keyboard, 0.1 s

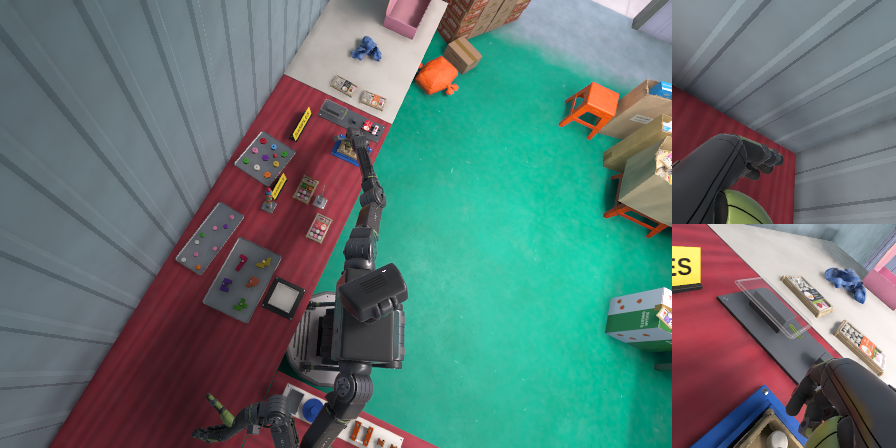R 296 1734 1046, -10 99 6, 7 -5 100, 17, tips 16 25 106, 17 70 108, 6 44 74, -10 40 66, -22 39 59. L -198 1336 -131, -90 18 39, 29 -42 86, 96, tips 15 12 123, 21 -106 124, 4 -106 125, -13 -107 122, -28 -104 102. Base. Camera 1761, 13 93 33, 99 -14 0

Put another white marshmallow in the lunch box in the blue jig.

R> r2 s3 k1 z20 thumb 0 -1 1 little 1 -1 1
